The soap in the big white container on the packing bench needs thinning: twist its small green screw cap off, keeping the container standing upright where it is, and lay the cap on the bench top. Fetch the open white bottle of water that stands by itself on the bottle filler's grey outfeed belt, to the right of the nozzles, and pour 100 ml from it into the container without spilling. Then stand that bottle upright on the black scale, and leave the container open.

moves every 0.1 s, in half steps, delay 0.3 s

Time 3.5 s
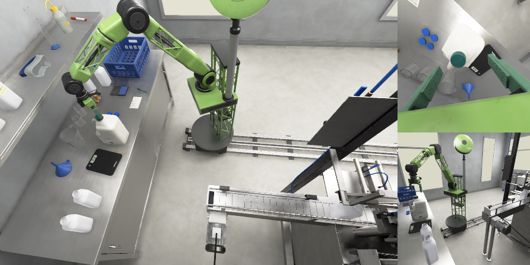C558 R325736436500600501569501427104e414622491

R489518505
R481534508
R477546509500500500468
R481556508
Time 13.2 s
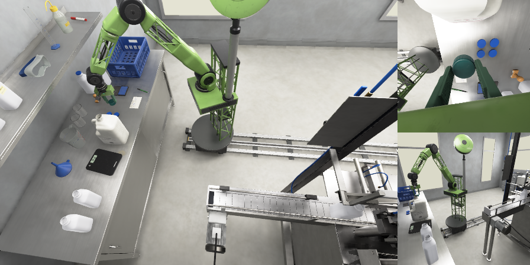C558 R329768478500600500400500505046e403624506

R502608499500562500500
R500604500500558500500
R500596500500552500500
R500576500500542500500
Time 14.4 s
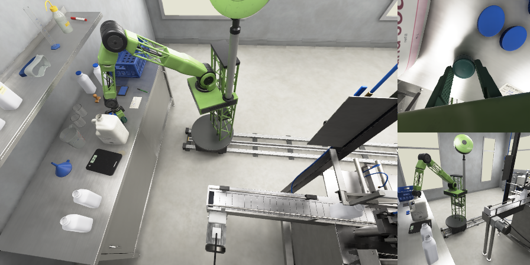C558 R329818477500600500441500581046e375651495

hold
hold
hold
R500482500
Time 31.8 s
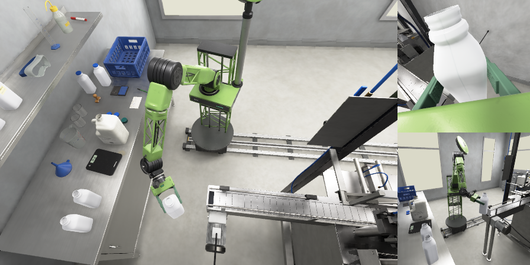C558 R440752297543528414411500455076e447647420

B500500462
B500500472
B500500482
hold
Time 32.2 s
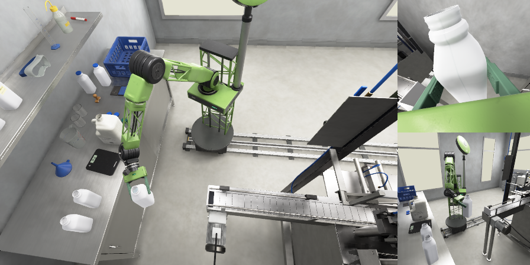C558 R404752311530528409405500469076e429647431

hold
R501496502499500498500
hold
R498498501
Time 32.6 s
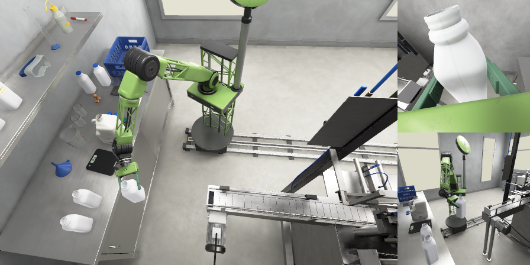C558 R397752314527528408404500472076e426647433

hold
hold
hold
R492500506500504500500
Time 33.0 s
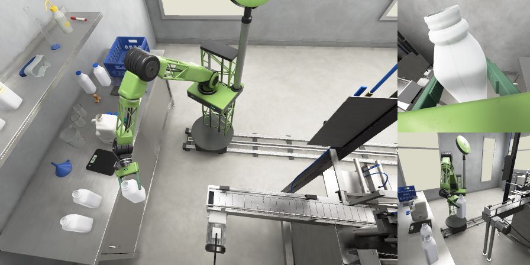C558 R397752314527528408404501472076e426647433

R481502514500510500500
R466506527499518498500
R451510538499526498500
R438514545500534500500
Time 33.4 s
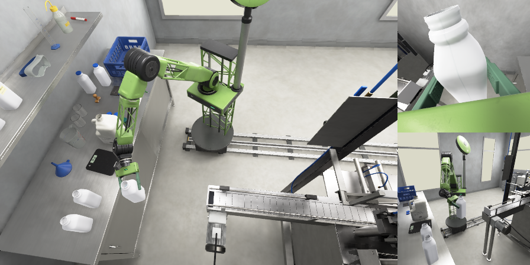C558 R395753315524528407403500475076e425647434

R432516549500536500500
R430516553500538500500
R428518554500538500500
R431516555499538498500
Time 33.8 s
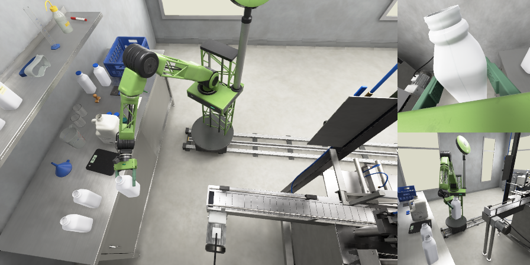C558 R383756324502528404400500498076e424644438

R431516555499538498500
R431516555500538500500
R431514555500538500500
R431516558499538498500
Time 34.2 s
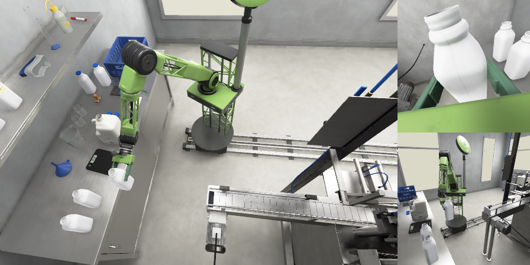C558 R367760336475528407403500526076e422643441

R431516558497538500500
R432516559498538501500
R433516558500538500500
R433516558499538498500
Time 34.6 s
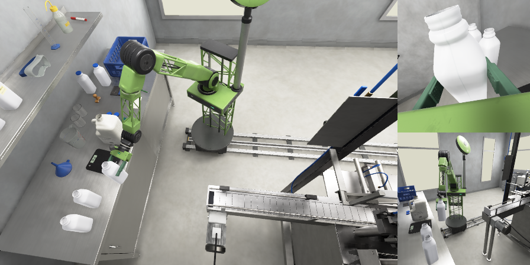C558 R352764349450528418414500552076e420644442

R435516560499538498500
R433518561498538501500
R433516561498538501500
R433518561498538501500
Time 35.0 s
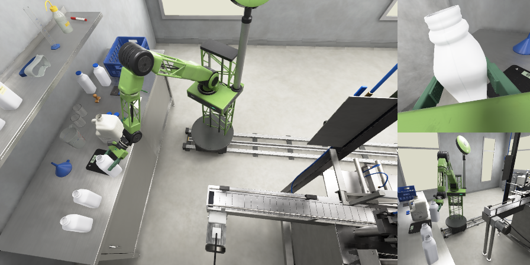C558 R338768362430529435432500573076e417646441

R434518562498538501500
R433528558500538500500
R433534551500536500500
R445534540498528501500
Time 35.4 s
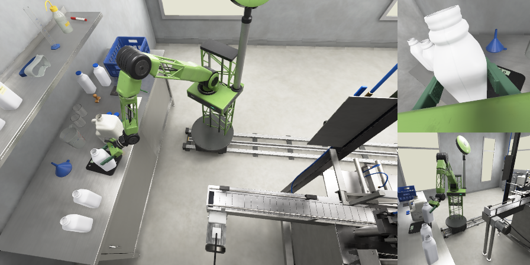C558 R324773375414528457455499589076e413651440

R459532529498520501500
R477530516498512501500
R490528507
R497524502
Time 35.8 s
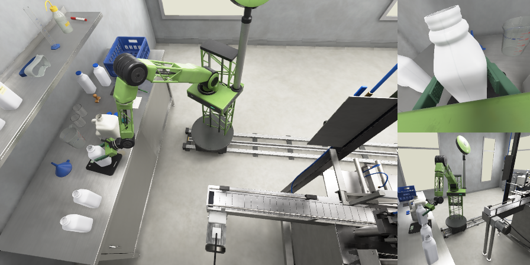C558 R312780385407528476475499597076e406659437

R500522500500500500512
hold
R502504499
hold
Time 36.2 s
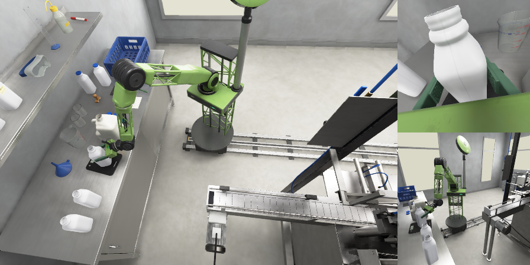C558 R310786386407528478477500597078e403664434

hold
hold
hold
hold
